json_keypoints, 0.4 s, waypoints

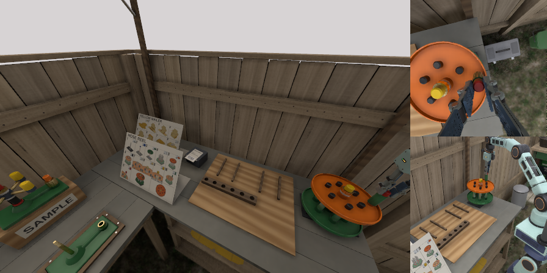R 682 -159 254, 7 0 -100, 25 -97 2, 22. Base. Camera -13 191 728, 64 52 -57, 63 -77 0
{"arm": {"points": [672.9, -159.2, 373.4, 676.6, -138.8, 253.3, 687.2, -179.3, 254.1]}, "base": [0.0, 0.0, 0.000]}

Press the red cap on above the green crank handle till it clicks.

{"arm": {"points": [674.4, -158.6, 374.4, 674.6, -130.2, 254.3, 688.9, -185.3, 254.8]}, "base": [0.2, 0.0, 0.000]}
